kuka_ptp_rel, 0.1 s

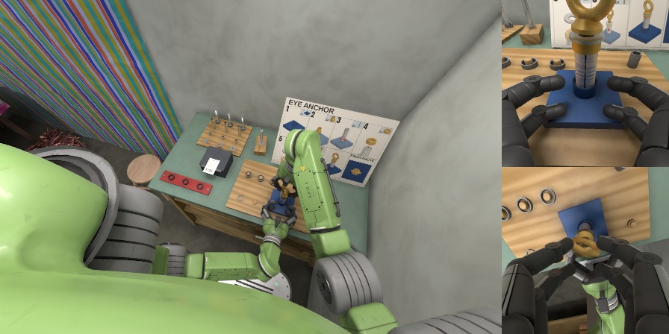R joints -29 -26 85 46 130 133 -94, 425 -8 182, 0 -1 -100, -28 -96 1, 25, tips 19 -21 146, 18 21 147, -18 20 147, -18 -20 147. L joints -69 -25 21 72 -61 -76 -141, 401 -8 51, 96 0 -28, 0 -100 0, 43, tips 18 30 131, 18 -29 130, -18 -29 131, -18 29 131. Torso joints 808. Base. Camera 95 22 839, 48 16 -86, 32 -95 0

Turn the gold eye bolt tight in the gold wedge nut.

R: PTP_REL {A1 -0.05, A2 -0.51, A3 1.14, A4 -1.04, A5 0.55, A6 -0.86, A7 -11.61}
R: GRIP(25.0)
L: PTP_REL {A1 -0.01, A2 -0.15, A3 0.25, A4 -0.06, A5 0.02, A6 -0.03, A7 -0.02}
L: GRIP(42.6)
L: SET_middle({middle_x 0.0, middle_y 0.1, middle_z -1.4})
